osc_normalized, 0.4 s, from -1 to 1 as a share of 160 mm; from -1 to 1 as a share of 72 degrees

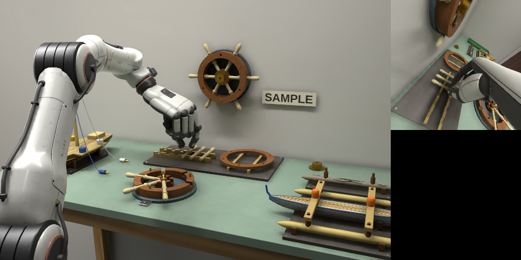R 733 25 61, 11 -6 -99, -2 -100 6, 0, tips 30 57 177, 30 92 178, 8 51 103, -13 47 96, -28 48 88. Base. Camera -350 -477 436, 89 38 -27, 38 -92 -3

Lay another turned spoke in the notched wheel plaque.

[0.004, 0.000, -0.002, -0.001, -0.002, -0.005, 1.00, 0.000, 0.000, 0.000, 0.000, 0.000, 0.000, 0.000, 0.000, 0.000, 0.000, 0.000, 0.000, 0.000, 0.000, 0.000, 0.000, 0.000, 0.000]
